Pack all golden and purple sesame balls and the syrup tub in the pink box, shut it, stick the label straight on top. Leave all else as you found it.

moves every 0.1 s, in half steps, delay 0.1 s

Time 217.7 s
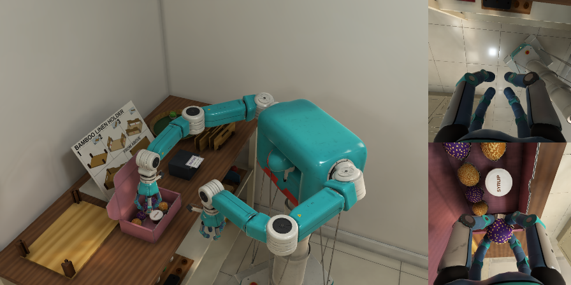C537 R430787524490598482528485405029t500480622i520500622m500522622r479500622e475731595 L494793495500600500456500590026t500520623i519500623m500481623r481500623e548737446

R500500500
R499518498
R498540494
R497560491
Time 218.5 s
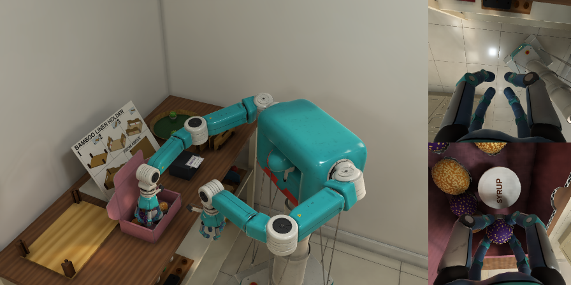C537 R429805521490598482528485405029t500480622i520500622m500522622r479500622e478740589 L494793495500600500456500590026t500520623i519500623m500481623r481500623e548737446

R501528496
R500512500
hold
hold
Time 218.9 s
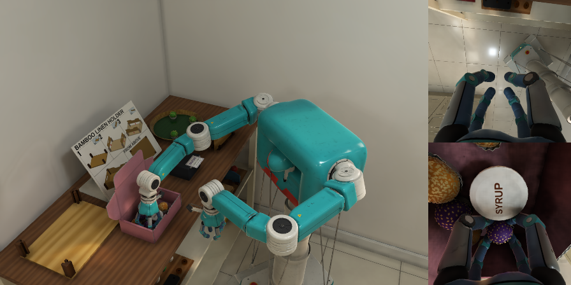C537 R429811521490598482528485405029t500480622i520500622m500522622r479500622e481745585 L494793495500600500456500590026t500520623i519500623m500481623r481500623e548737446

Rt500503499
hold
Ri495500499
Rt500503499m500494498
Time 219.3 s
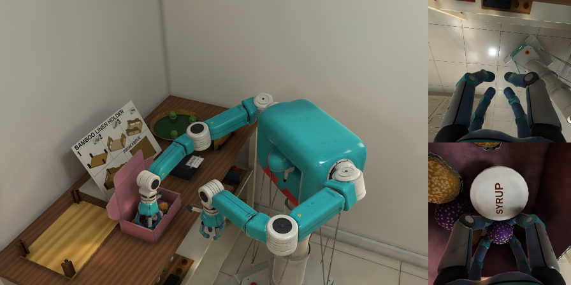C537 R429811521490598482528485405028t500480622i520500622m500522622r479500622e481745585 L494793495500600500456500590026t500520623i519500623m500481623r481500623e548737446

hold
hold
Rt500503499r505500498
hold
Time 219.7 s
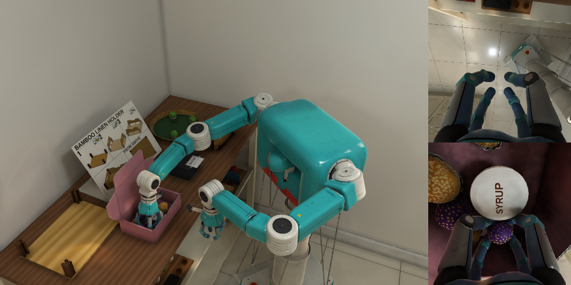C537 R429811521490598482528485405028t500480622i520500622m500522622r479500622e480745585 L494793495500600500456500590026t500520623i519500623m500481623r481500623e548737446

hold
Rt500503499
hold
hold
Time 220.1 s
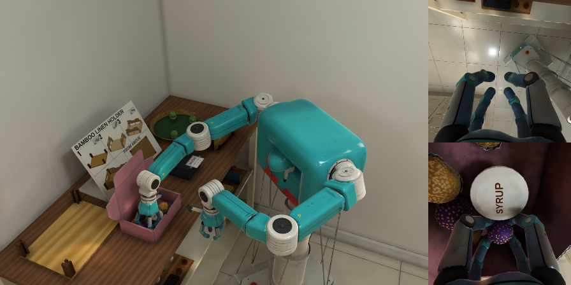C537 R429811521490598482528485405028t500481622i520500622m500522622r480500622e480745585 L494793495500600500456500590026t500520623i519500623m500481623r481500623e548737446

Rt500502500i497500499m500495499r503500499
Rt500496500i503500500m500501500r497500500
Rt500489501i510500501m500508501r490500501
Rt500488500i512500500m500510500r489500500
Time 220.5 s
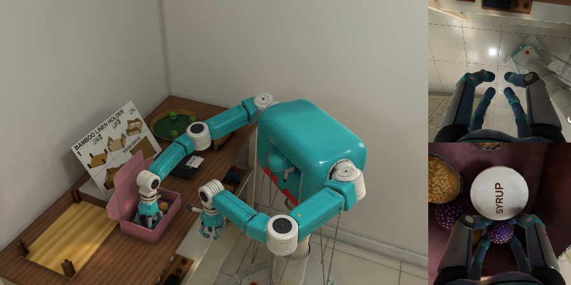C537 R429811521490598482528485405033t500478623i522500623m500524623r477500623e480745585 L494793495500600500456500590026t500520623i519500623m500481623r481500623e548737446

Rt500490500i510500500m500509500r491500500
Rt500496500i506500500m500505500r495500500
Ri502500500m500502500r498500500
hold
